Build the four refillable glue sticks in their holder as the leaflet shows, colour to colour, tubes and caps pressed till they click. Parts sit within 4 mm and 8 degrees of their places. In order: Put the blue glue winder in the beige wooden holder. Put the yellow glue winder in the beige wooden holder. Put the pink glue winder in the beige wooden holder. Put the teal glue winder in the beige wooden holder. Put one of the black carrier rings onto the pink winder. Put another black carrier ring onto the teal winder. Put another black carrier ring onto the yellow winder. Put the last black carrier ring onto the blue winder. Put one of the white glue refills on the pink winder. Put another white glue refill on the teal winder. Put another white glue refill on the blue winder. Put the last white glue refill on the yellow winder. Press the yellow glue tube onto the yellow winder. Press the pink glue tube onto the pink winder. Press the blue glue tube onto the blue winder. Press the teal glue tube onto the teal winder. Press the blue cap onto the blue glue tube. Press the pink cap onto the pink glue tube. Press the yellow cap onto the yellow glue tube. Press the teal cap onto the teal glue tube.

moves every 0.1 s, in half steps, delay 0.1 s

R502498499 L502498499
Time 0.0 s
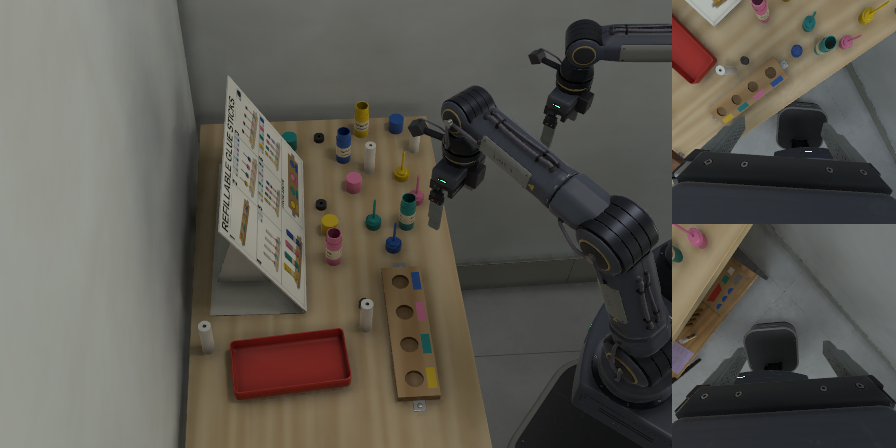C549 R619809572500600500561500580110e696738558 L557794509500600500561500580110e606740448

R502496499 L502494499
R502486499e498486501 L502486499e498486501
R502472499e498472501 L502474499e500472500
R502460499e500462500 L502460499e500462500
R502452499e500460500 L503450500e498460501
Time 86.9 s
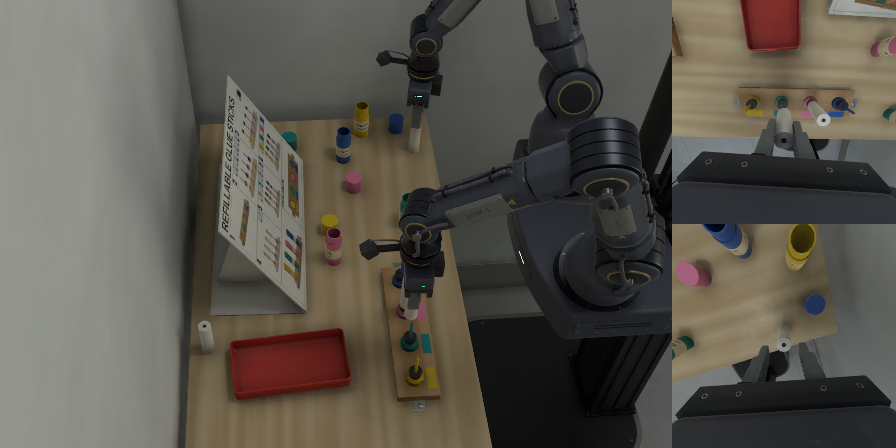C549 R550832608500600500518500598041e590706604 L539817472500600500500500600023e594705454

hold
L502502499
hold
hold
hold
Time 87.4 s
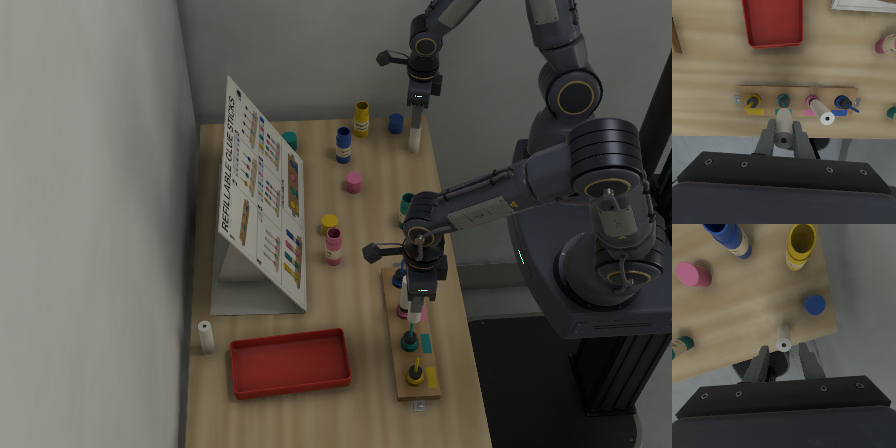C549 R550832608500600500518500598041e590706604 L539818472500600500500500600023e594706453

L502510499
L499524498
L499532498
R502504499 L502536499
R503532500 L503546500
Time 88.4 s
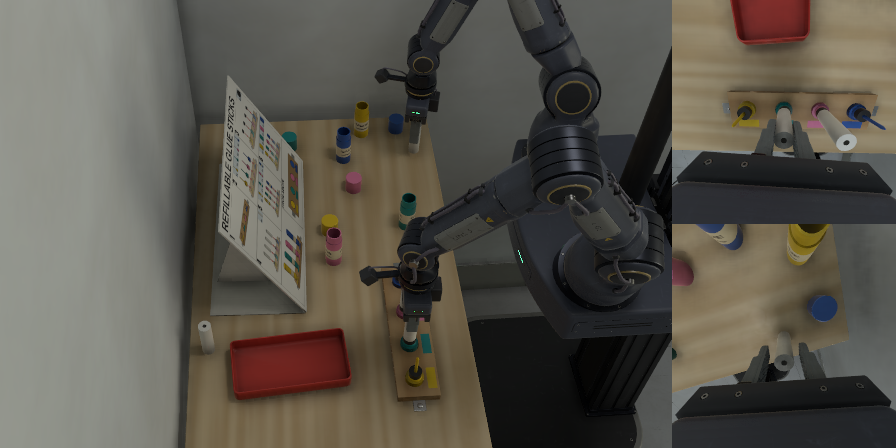C549 R550844608500600500518500598041e579712605 L539834471500600500500500600023e582711455

hold
R500498500500500500460 L502500499500500500520
R500498500500500500460
R502498499500500500460
hold
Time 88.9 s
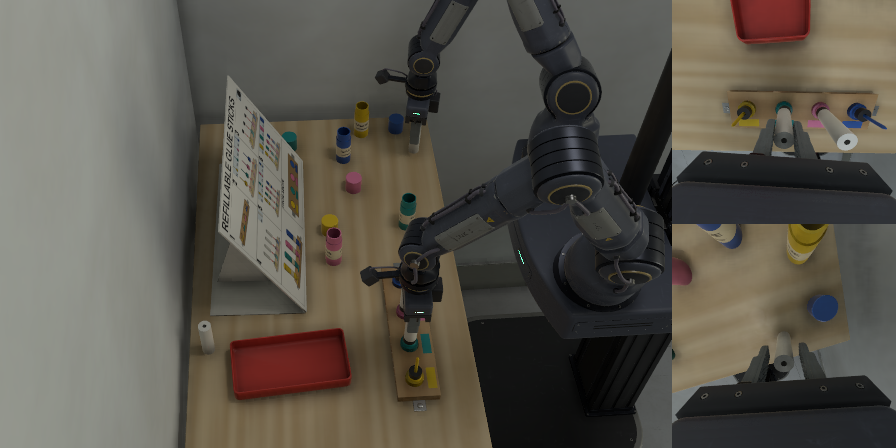C549 R550845608500600500518500598041e578713605 L539834471500600500500500600032e582711455

hold
R503500500501500502474
hold
hold
R500494500 L501494502
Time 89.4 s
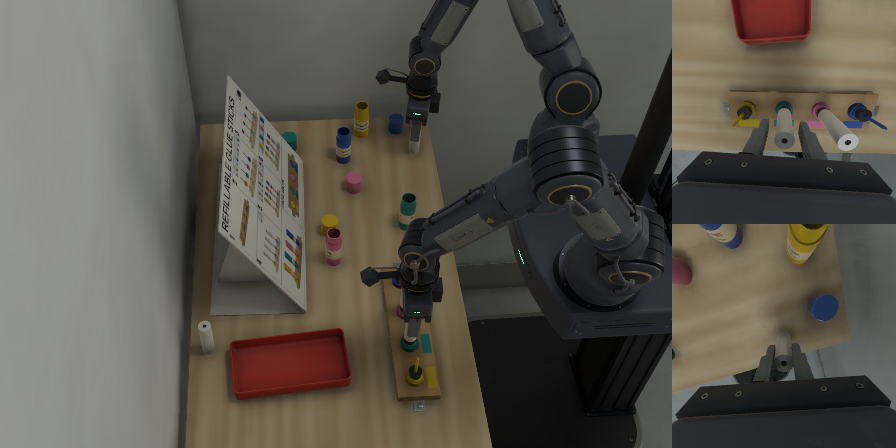C549 R550845607500600500518500598021e578713605 L539834471500600500500500600043e582711455

R500472497 L501470502
R501444489500498500500 L499444498
R501424470500496500500 L486424499500502503500
R497416453500494500500 L466420500501502507500
R492426436499492498500 L436444499501502510500
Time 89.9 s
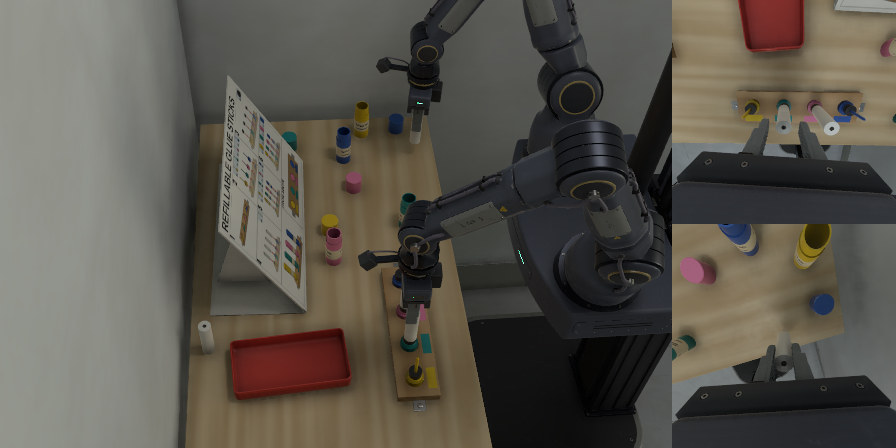C549 R550832603500600501516499599021e588706602 L537821471499600500501500600043e589707454

R489436420499490498500 L409470498500504513500
R487452411500490500500 L398492500502504514500
R489464407500490500500 L398502500501502517500
R489472401498488501500 L397504499501504517500
R488478400497486500500 L397504499501504517500
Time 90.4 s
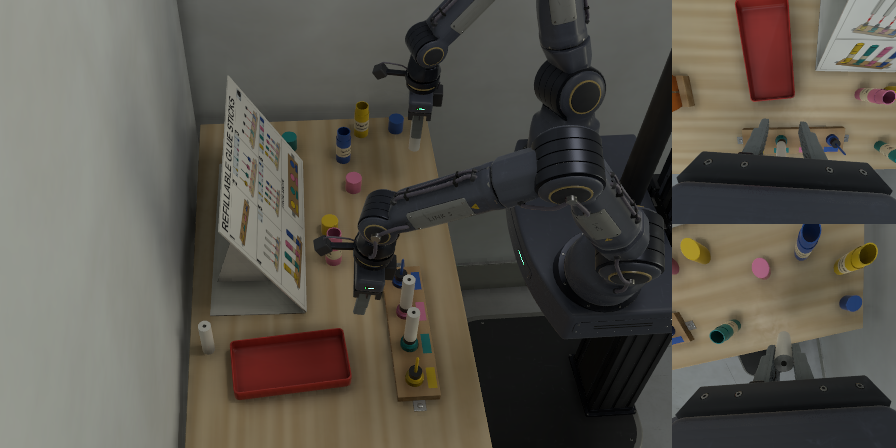C549 R547818580500600501507499600021e598701598 L511816471486599501504499600043e583711455

R488484400499488498500 L397504499500504518500
R487486398500488500500 L395504500500504518500
R488488400498488501500 L397504499501504517500
R489490401498488501500 L399504499501504517500
R489490401500488500500 L401506501500504518500
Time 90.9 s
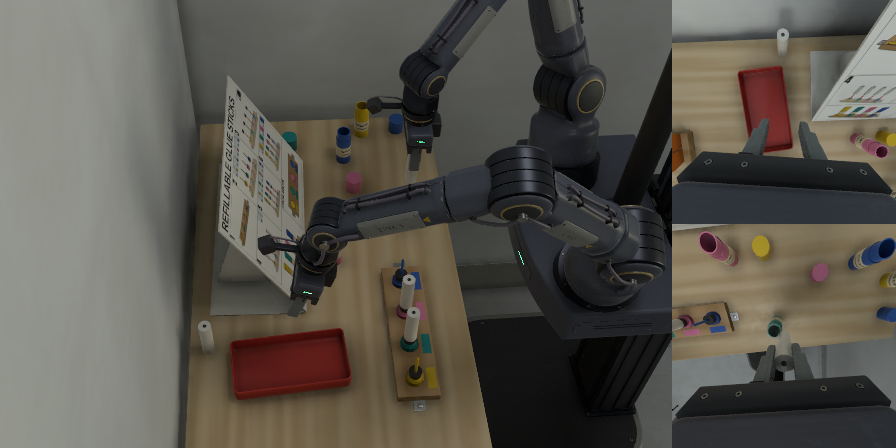C549 R543814553500600500495500600021e591702588 L482817471471596503508499600043e568722457

R488490397500486500500 L398510500501502520500
R488494400497486500500 L398514500503502519500
R488498400497488500500 L398518500501504517500
R488502400500488500500 L401526501500504516500
R489506404500488500500e462526440 L411536500500504516500
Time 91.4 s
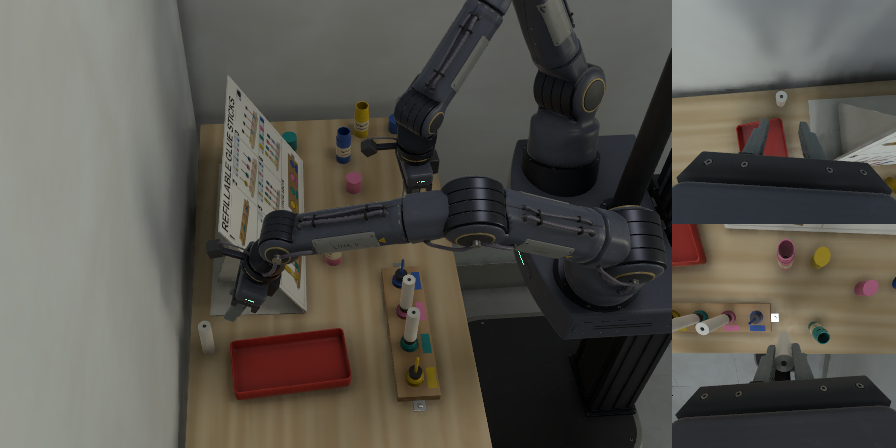C549 R539812525500600500483500599021e582705572 L454821471457590505511499599043e555740460

R492512426498492501500 L438540501500502513500
R494516450498494501500 L464538501499500508500
R499516472498496501500 L483528501500500506500
R501514489 L493518501
R502510496 L500508503
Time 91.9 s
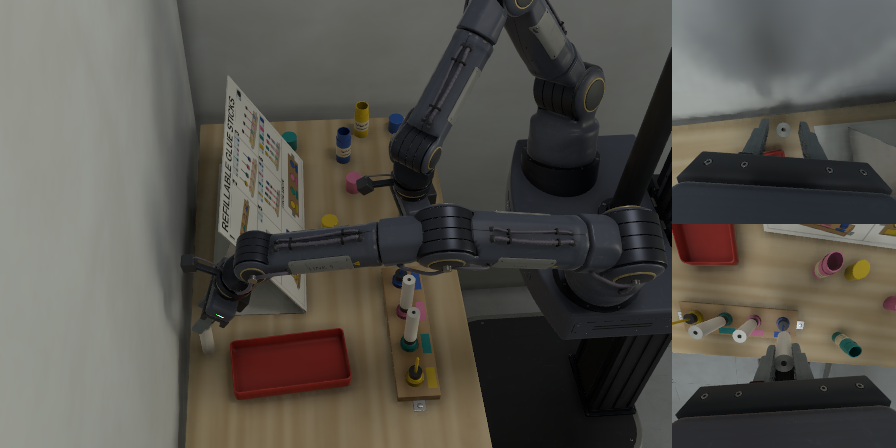C549 R537816509500600500477500597021e575710560 L441830471451587506513500599043e546759463

R502506499
R500502500
R501500502 L503498500
hold
hold
hold
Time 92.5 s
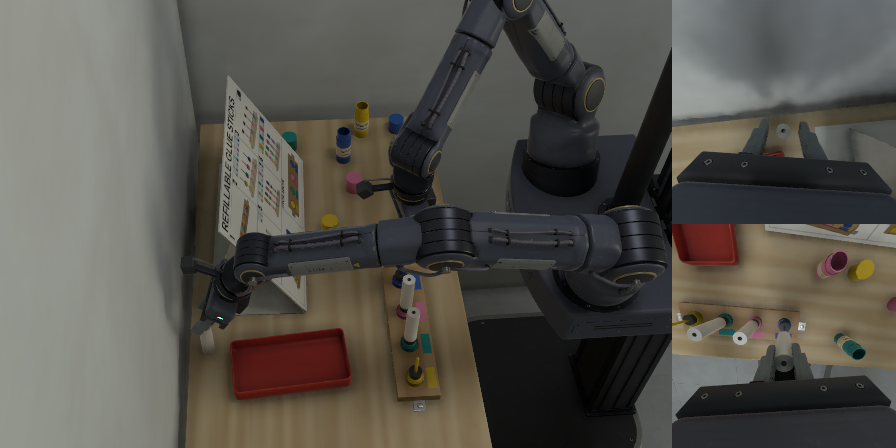C549 R537818509500600500477500597021e574711559 L441831471450587506513500599043e546760463

R501498502500498500500
L504498502
hold
hold
hold
R504510502
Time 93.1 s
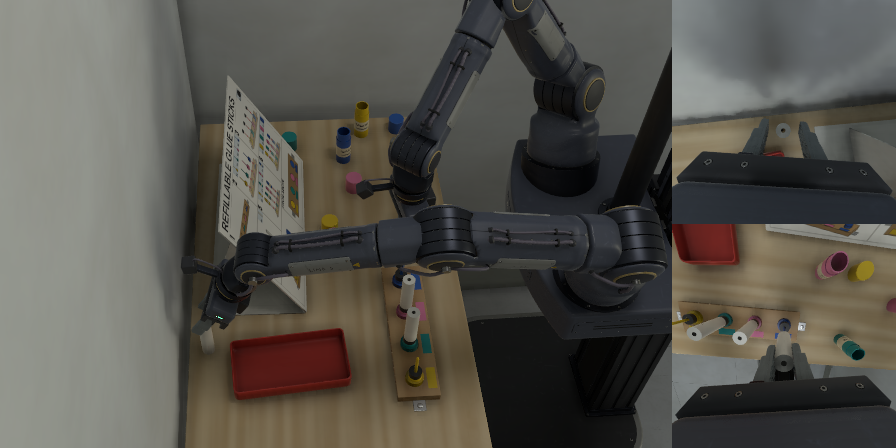C549 R537818509500600500476500597021e574711559 L441831471451587506513500599043e546760463

R504522502
R503532503
R501536502 L503504503
R501546502 L504534502
R503550503 L504562502
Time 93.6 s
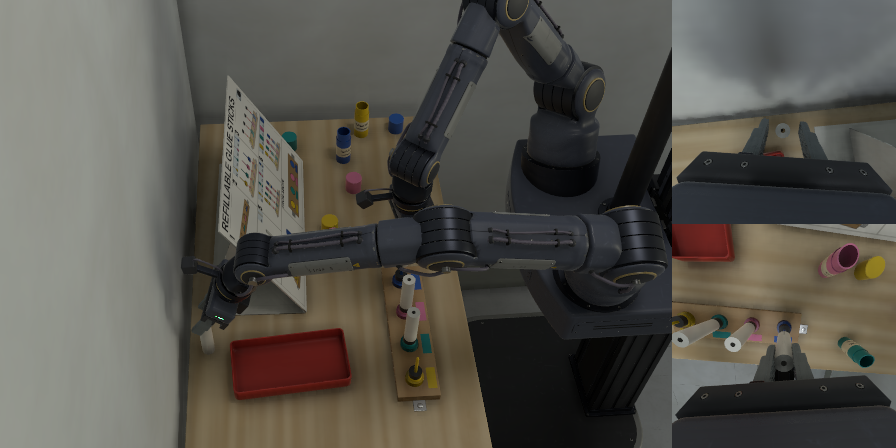C549 R537826509500600500476500597021e571713556 L441832471450587506513500599043e546761463

R501540502 L504564502
R501524502 L503542500
R503508500 L503516500
L504504502
hold
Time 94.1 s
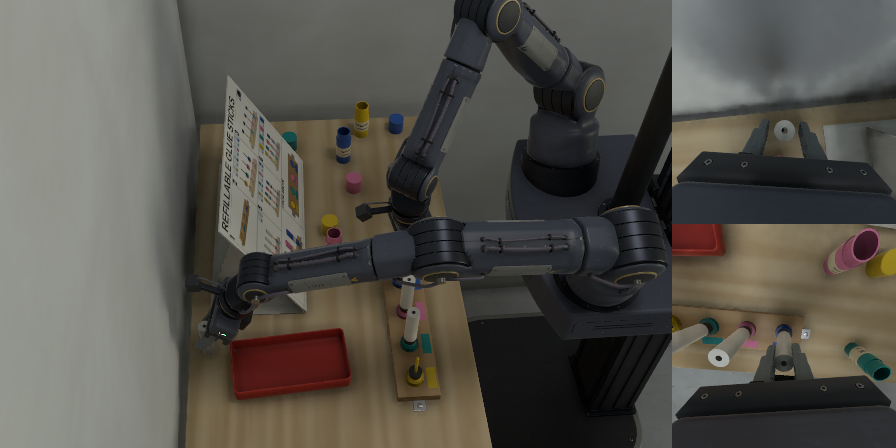C549 R537834509500600500476500597021e568717553 L441844471450587506513500599043e545768464

R501498502500500500520 L504498502500500500460
L504498502500500500460
L503496500500500500460
hold
L501498502500500500466
hold
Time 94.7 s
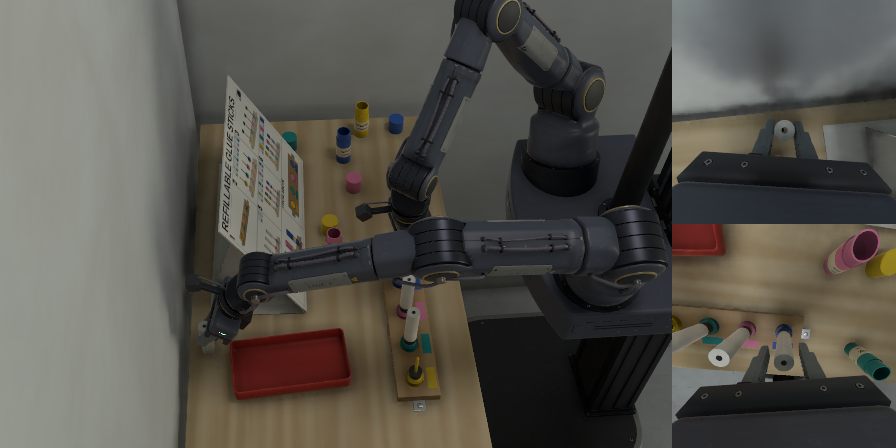C549 R537833509500600500476500597041e568717553 L441844471451587506513500599024e545768464

R503494500 L504494502
R501470502 L508472501
R501444504 L513442500
R500424521500502500500 L529420497500496500500
R497418542500506500500 L549414493500492500500
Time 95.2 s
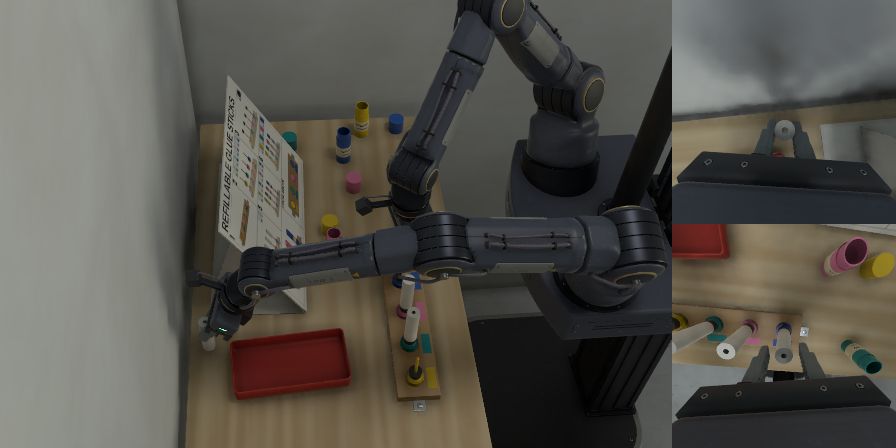C549 R537827509500600500476500597041e570714555 L442838471450587506513500599023e546762463

R492444570500508500500 L566422488500490500500
R488480591500510500510 L581436487500488500500e553398482
R486502604500512500500 L591450483500486500500
R486508604500510500500 L595460482499486498500
R486510607500510500500 L599470481500484497500
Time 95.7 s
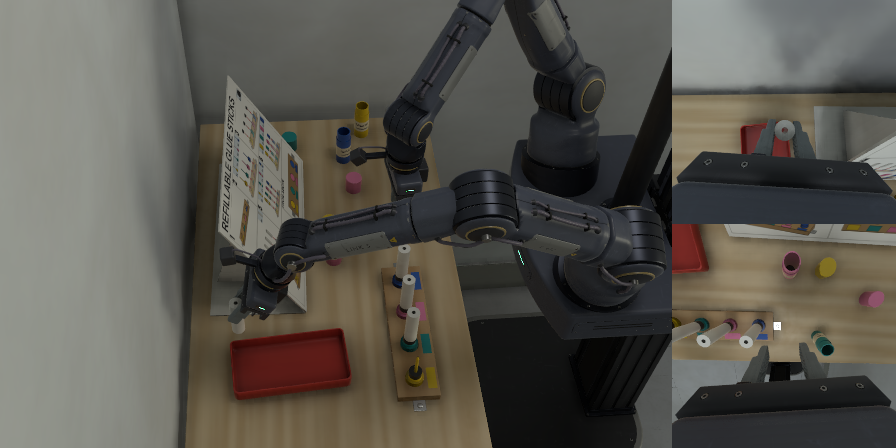C549 R534816528500600500484500599050e577707572 L460820467449586501503500600023e559733458

R484512605500512500500 L602478481502484499500
R485512602503512500500 L602484481500484500500
R486510601501510502500 L602486481499484498500
R486510604500510500500 L604488480499484498500
R487510603500512500500 L602488481499484498500
